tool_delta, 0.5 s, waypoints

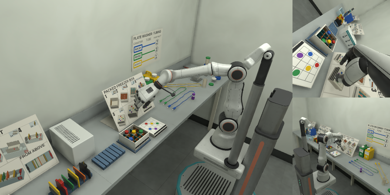R 0 810 1241, -31 91 29, -75 -5 -66, 25, tips 21 34 176, 22 99 178, 9 62 106, -14 57 94, -30 55 85. Base. Camera 945, 2 50 86, 100 -4 0

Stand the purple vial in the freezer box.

R460305510511501517499t500500500i500500500m500500500r500500500l500500500 B500500500
